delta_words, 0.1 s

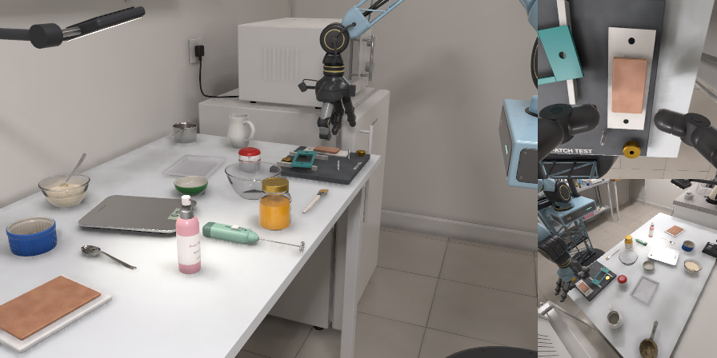R 183 420 1533, 0 100 0, 40 0 92, 51, tips 0 -38 160, 30 124 157, 0 36 162, -30 124 157. Camera 492, 0 34 94, 100 0 0

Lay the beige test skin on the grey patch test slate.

R right 1 down 20 open 1t500499501i500500500m500499500r500500500
